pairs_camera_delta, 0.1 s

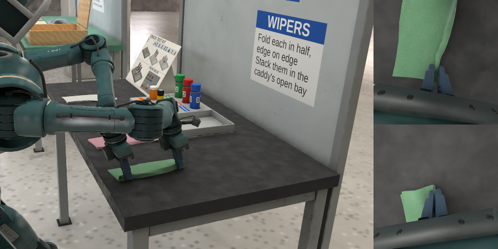R -24 130 1428, 18 87 47, 49 33 -81, 2. L -184 153 1336, 20 86 47, 48 33 -81, 9. Base. Camera 1500, 5 -94 -35

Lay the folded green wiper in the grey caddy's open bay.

R: position x=-1 y=-18 z=-3 rotation rx=+0.0 ry=+0.0 rz=-0.1 grip=-2 | L: position x=-1 y=-19 z=-4 rotation rx=+0.0 ry=+0.0 rz=+0.1 grip=-2 | base forward=+0 left=+0 turn_left=+0.0
